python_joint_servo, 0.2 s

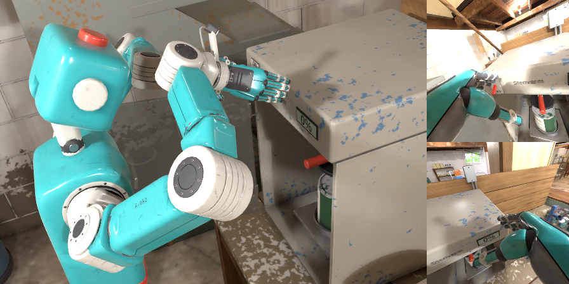R joints 130 34 -79 112 -110 96 -36, 351 -44 574, 62 54 -56, 65 -76 -2, 63, tips 10 -8 81, 14 69 82, 3 70 83, -8 70 80, -19 69 68. L joints 116 46 -74 135 -125 106 -57, 333 93 513, 63 -28 -72, -71 -60 -38, 63, tips 10 7 81, 14 -69 82, 3 -70 83, -8 -70 80, -18 -68 68. Torso joints 576. Camera 75 -674 944, 22 79 -58, 93 -34 -12
right.servo_j([2.263, 0.599, -1.376, 1.951, -1.918, 1.673, -0.631])
right.gripper.move(0.063)
right.move_thumb(0.010, -0.008, 0.081)
right.move_index(0.014, 0.069, 0.082)
right.move_middle(0.003, 0.070, 0.083)
right.move_ring(-0.008, 0.070, 0.080)
right.move_little(-0.019, 0.069, 0.068)
left.servo_j([2.031, 0.797, -1.298, 2.348, -2.176, 1.842, -0.997])
left.gripper.move(0.063)
left.move_thumb(0.010, 0.007, 0.081)
left.move_index(0.014, -0.069, 0.082)
left.move_middle(0.003, -0.070, 0.083)
left.move_ring(-0.008, -0.070, 0.080)
left.move_little(-0.018, -0.068, 0.068)
torso.move(0.576)

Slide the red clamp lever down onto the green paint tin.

right.servo_j([2.263, 0.599, -1.375, 1.951, -1.917, 1.673, -0.631])
left.servo_j([2.119, 0.701, -1.508, 2.352, -2.218, 1.898, -0.960])
left.gripper.move(0.056)
left.move_thumb(0.010, 0.001, 0.082)
left.move_index(0.014, -0.063, 0.083)
left.move_middle(0.003, -0.065, 0.083)
left.move_ring(-0.008, -0.065, 0.080)
left.move_little(-0.019, -0.065, 0.070)
